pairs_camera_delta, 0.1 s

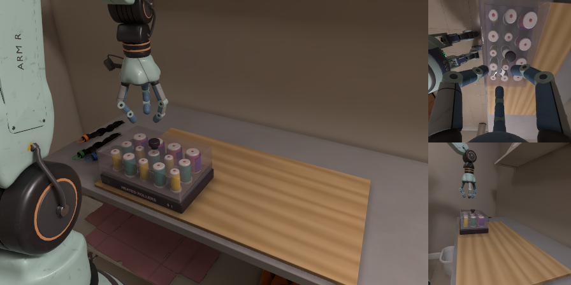R -171 -70 763, 0 86 52, 82 -30 49, 46, tips 0 -31 146, 27 15 146, -27 15 147. Base. Camera 578, 0 -86 -51

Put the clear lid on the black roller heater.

position x=-1 y=-3 z=-8 rotation rx=-0.4 ry=+0.0 rz=+0.1 grip=-1 thumb thumb_x=+0 thumb_y=+0 thumb_z=+0 index index_x=+0 index_y=+0 index_z=+0 middle middle_x=+0 middle_y=+0 middle_z=+0
